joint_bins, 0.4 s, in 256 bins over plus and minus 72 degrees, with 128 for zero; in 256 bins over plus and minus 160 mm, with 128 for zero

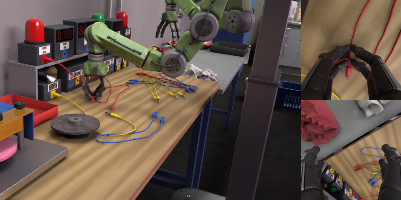R joints 29 -16 92 42 109 161 -70, 441 -400 189, 0 0 -100, -87 50 0, 126, tips 18 -74 147, 18 74 147, -18 74 147, -18 -74 147. L joints 14 12 8 90 134 138 147, 513 272 19, 7 -10 -99, -86 -52 -1, 0, tips 19 5 149, 18 -7 149, -18 -12 148, -18 8 148. Torso joints 757. Base. Camera -148 1423 461, 32 -89 -32, -93 -37 9

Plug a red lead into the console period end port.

128 128 128 128 128 128 128 255 128 128 128 128 128 128 128 128 128 128 128 128 121 126 129 131 126 130 133 1 127 120 123 128 140 121 128 142 123 128 118 123 128 128 128 128
